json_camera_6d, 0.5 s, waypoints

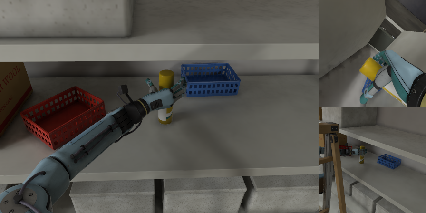R 32 -95 877, 28 -66 69, 94 5 -33, 96, tips 15 -31 114, 19 99 124, 5 100 124, -15 99 122, -27 92 108. Camera 617, 1 -81 -59
{"arm": {"position": [0.032, -0.095, 0.877], "rotation": [-0.185, -0.747, -0.639, 0.942, 0.050, -0.331], "gripper": 0.096, "thumb": [0.015, -0.031, 0.114], "index": [0.019, 0.099, 0.124], "middle": [0.005, 0.100, 0.124], "ring": [-0.015, 0.099, 0.122], "little": [-0.027, 0.092, 0.108]}}

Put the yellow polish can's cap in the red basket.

{"arm": {"position": [0.023, -0.102, 0.860], "rotation": [-0.009, -0.883, -0.469, 0.903, 0.195, -0.383], "gripper": 0.096, "thumb": [0.017, -0.032, 0.114], "index": [0.021, 0.099, 0.125], "middle": [0.005, 0.100, 0.126], "ring": [-0.013, 0.100, 0.122], "little": [-0.028, 0.100, 0.105]}}
